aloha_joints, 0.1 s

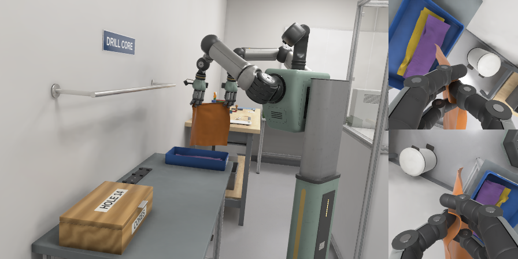R joints 125 20 -111 94 -82 22 5, 573 -119 341, 16 -8 -98, -89 41 -18, 0, tips 0 -6 144, 23 -6 144, 0 10 150, -23 -5 144. L joints 123 8 -120 71 -72 29 -52, 658 70 339, 18 -1 -98, 90 -40 17, 0, tips 0 3 144, 23 7 143, 0 -12 150, -23 2 144. Torso joints 782. Base. Camera -808 1428 534, 72 -67 -17, -67 -74 7
[2.151, 0.143, -2.086, 1.246, -1.254, 0.514, -0.902, 0.00, 0.000, 0.003, 0.144, 0.023, 0.007, 0.143, 0.000, -0.012, 0.150, -0.023, 0.002, 0.144, 2.185, 0.355, -1.932, 1.645, -1.423, 0.378, 0.083, 0.00, 0.000, -0.006, 0.144, 0.023, -0.006, 0.144, 0.000, 0.010, 0.150, -0.023, -0.005, 0.144, 0.782, 0.000, 0.000, 0.000]

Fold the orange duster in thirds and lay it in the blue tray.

[2.148, 0.119, -2.118, 1.199, -1.236, 0.544, -1.001, 0.00, 0.000, -0.008, 0.138, 0.023, 0.006, 0.143, 0.000, 0.004, 0.143, -0.023, 0.003, 0.143, 2.219, 0.296, -1.986, 1.627, -1.393, 0.440, 0.189, 0.00, 0.000, 0.006, 0.138, 0.023, -0.006, 0.143, 0.000, -0.005, 0.144, -0.023, -0.005, 0.143, 0.782, 0.000, 0.000, 0.000]
